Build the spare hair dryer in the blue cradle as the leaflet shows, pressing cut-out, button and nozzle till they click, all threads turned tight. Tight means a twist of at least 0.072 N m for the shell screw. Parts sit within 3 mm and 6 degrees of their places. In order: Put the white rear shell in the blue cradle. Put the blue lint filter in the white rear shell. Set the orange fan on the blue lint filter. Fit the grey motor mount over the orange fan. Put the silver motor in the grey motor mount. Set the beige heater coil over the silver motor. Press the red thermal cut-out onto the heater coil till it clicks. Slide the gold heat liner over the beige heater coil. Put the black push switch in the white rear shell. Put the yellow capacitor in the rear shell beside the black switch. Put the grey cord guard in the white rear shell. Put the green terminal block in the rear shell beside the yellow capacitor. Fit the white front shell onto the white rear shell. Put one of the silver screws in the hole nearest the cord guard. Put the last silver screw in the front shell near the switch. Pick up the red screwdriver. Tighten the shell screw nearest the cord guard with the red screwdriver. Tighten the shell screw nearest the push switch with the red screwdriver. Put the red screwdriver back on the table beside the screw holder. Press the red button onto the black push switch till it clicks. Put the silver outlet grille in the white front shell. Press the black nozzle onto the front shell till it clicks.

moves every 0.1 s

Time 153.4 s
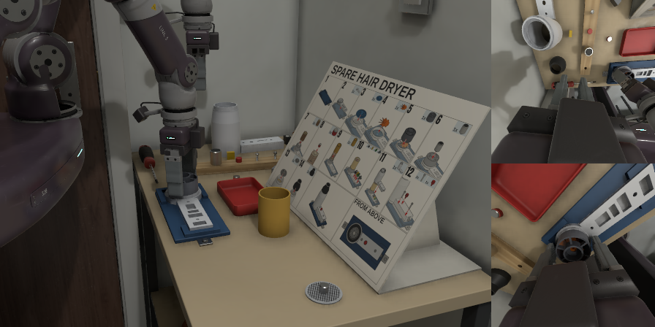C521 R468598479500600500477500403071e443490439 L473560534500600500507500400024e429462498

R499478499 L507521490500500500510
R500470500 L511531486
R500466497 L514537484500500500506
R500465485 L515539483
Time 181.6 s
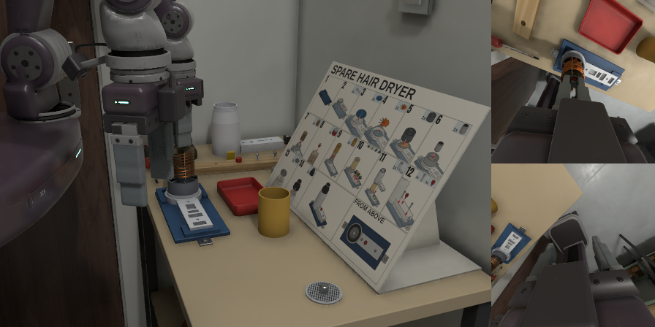C521 R471560386500600500478500403071e418458385 L469576481500600500555500417014e431461479

L499505500
L499504500
L499503500
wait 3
L499501500
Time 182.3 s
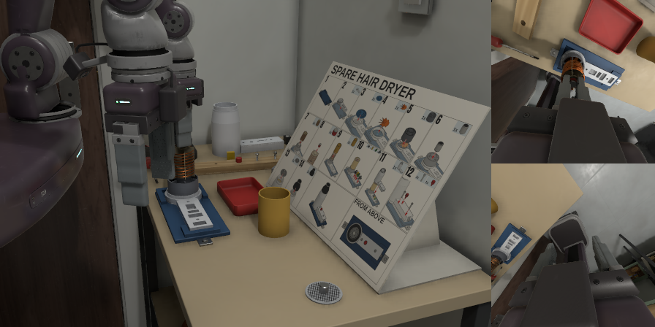C521 R471559386500600500478500403071e418458385 L469576481500600500555500417014e431461479

L499500500500500500511
hold
hold
hold
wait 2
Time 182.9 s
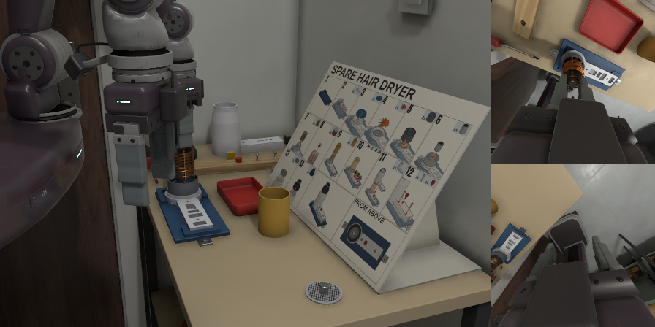C521 R471559386500600500478500403071e418458385 L469576481500600500555500417025e430461479

L499487500
L501475499
L510470493
L521473485500499500506
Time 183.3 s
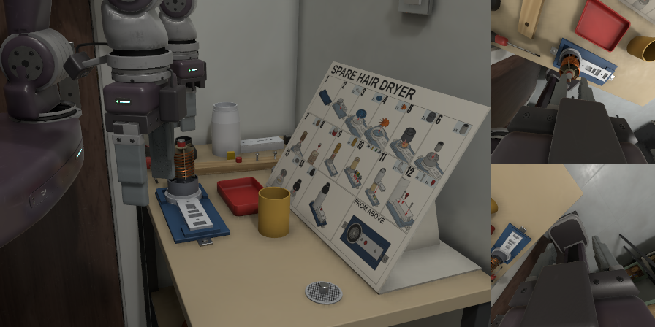C521 R471559386500600500478500403071e418458385 L472566479500600500555500417028e424458479

L532488476
L540504470500500500512
L544512468
L544513468500500500513
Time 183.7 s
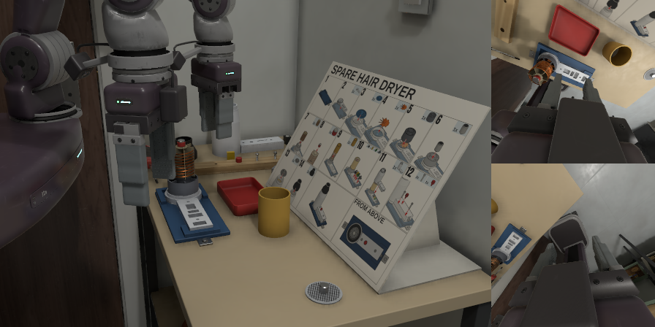C521 R471560386500600500478500403071e418458385 L490568466499600500556501417056e437462474

L543513468
L543513469499500499514
L542516470
L537520473
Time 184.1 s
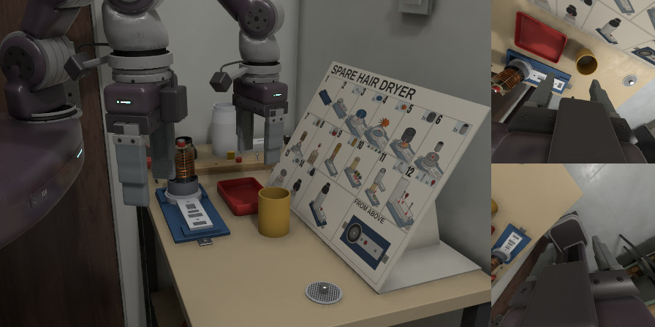C521 R471560386500600500478500403071e418458385 L508574453498600500556501417070e453473467

L523524483
L509524493
L501517498
L499508500
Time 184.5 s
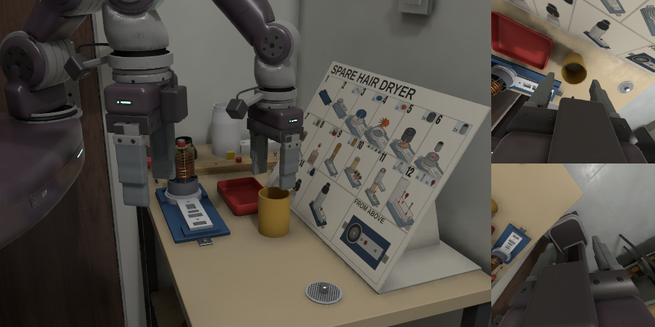C521 R471560386500600500478500403071e418458385 L513582450499600500556501417070e461481463

L499502501500500499500
hold
hold
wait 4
L501507500
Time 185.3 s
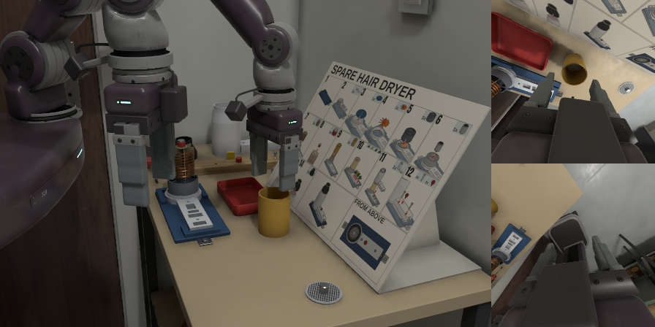C521 R471560386500600500478500403071e418458385 L513583450500600500556500417070e461481463

L502515500
L502518501
L500517501
L499516500
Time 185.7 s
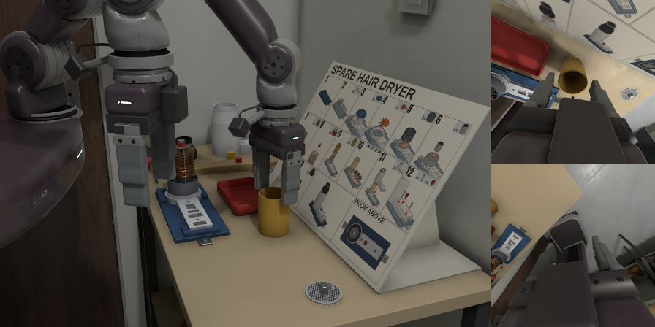C521 R471560386500600500478500403071e418458385 L514591450500600500556500417070e464485462

L499514500
L499507500
hold
L499499501
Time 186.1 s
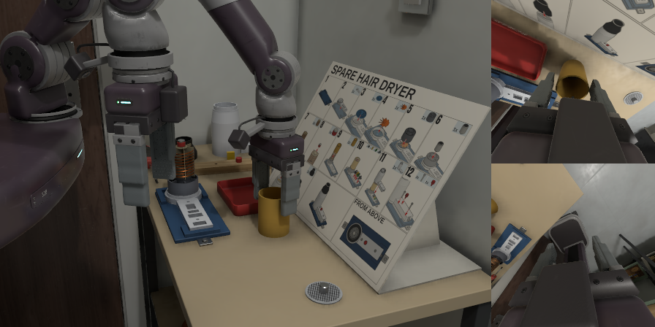C521 R471560386500600500478500403071e418458385 L514595450500600500556500417070e466488462

L499499501500501500460
L499499500500501500460
L499499500500500500460
L499499500500500500490
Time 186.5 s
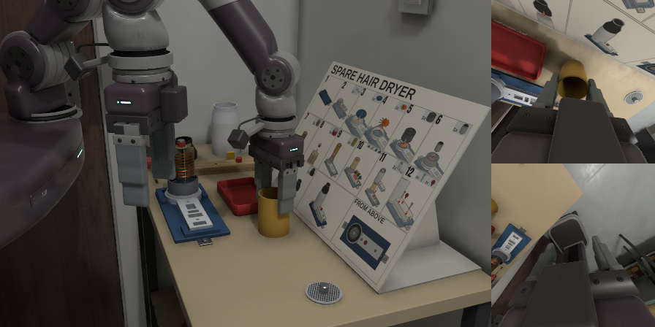C521 R471560386500600500478500403071e418458385 L513595450500600500556500417055e466488462

L499499500500500499490
L499499500500500499490
hold
hold
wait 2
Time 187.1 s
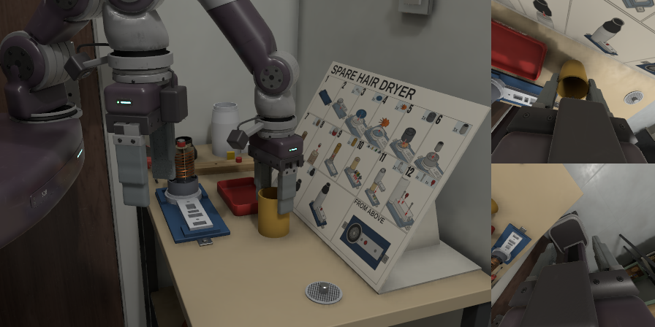C521 R471560386500600500478500403071e418458385 L513594450500600500555500417055e466487462

L500486501
L498471502
L488463508
L477461515
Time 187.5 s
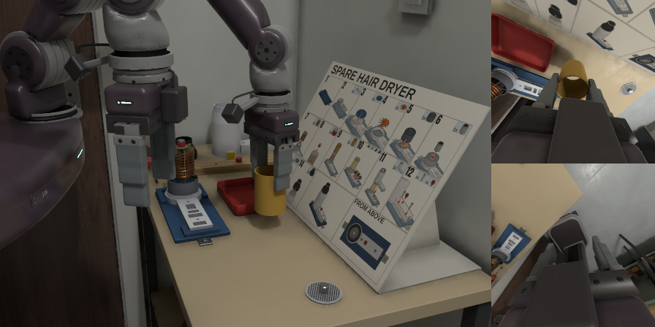C521 R471560386500600500478500403071e418458385 L510582452501600500555499417055e460480464

L469465521
L463471526
L461474527
L460475528
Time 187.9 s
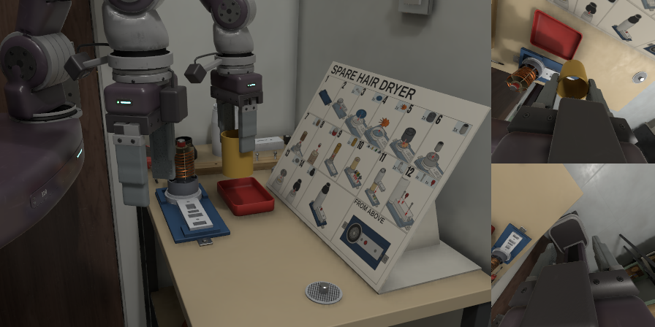C521 R471560386500600500478500403071e418458385 L495569463502600500555499417055e445467471

L460475528
L460475527
L460474527
L461477527
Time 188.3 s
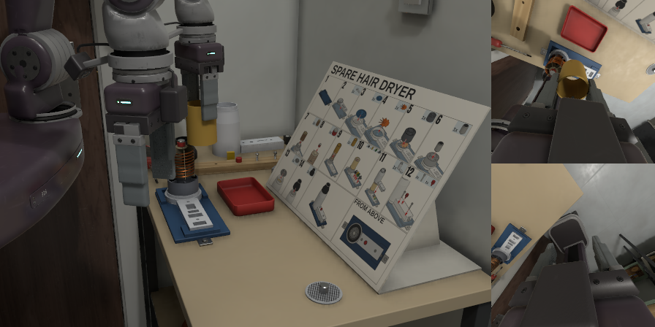C521 R471560386500600500478500403071e418458385 L478558475502600500555499417055e425458477

L466491523
L475505517
L486513509
L495514503
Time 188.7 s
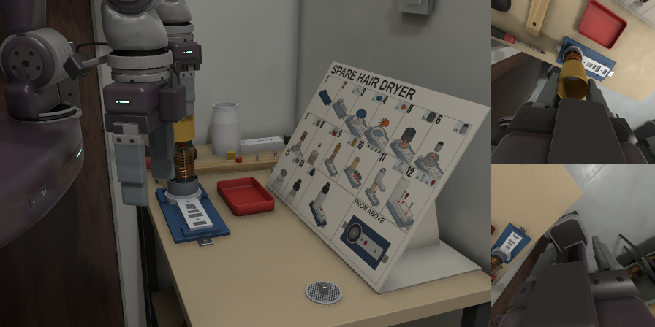C521 R471559386500600500478500403071e418458385 L469561481501600500556500417055e416457479

L500510501
L500505500
hold
L499500500
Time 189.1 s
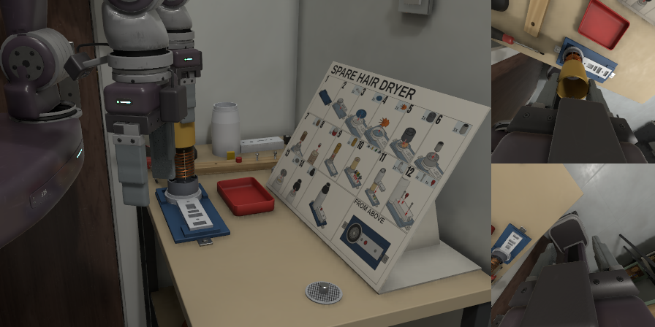C521 R471560386500600500478500403071e418458385 L469563481500600500555500417055e419457479

hold
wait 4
L499501500
L500504500500499501500
L500505500
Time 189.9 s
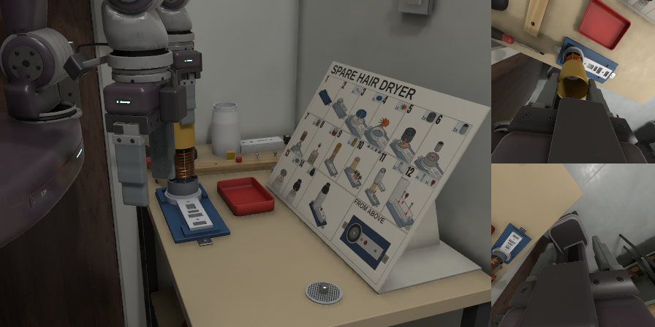C521 R471560386500600500478500403071e418458385 L469564481500600500556500417055e420457479

L500505500
hold
hold
hold
